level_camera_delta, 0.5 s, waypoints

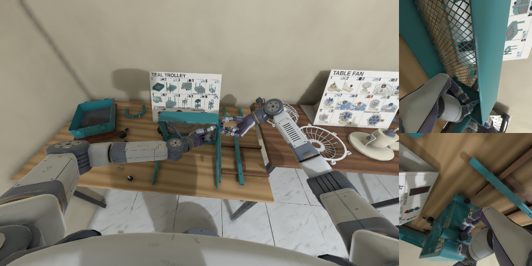R 112 457 447, -100 0 6, 0 100 -10, 28, tips 15 26 124, 24 67 125, 6 69 125, -10 41 62, -22 40 56. L 69 468 439, 91 -24 34, 4 -76 -65, 0, tips 16 -38 124, 17 -52 126, 6 -44 67, -10 -41 60, -22 -40 55. Base. Head 5 49. Camera 617, 0 76 65, 100 0 0

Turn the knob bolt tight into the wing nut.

R501500500613500493498t500501500i500500500m500499500r500500503l500500502 L500500500t500495499i501504499m500500500r500500500l501499500 B500500500 E500500
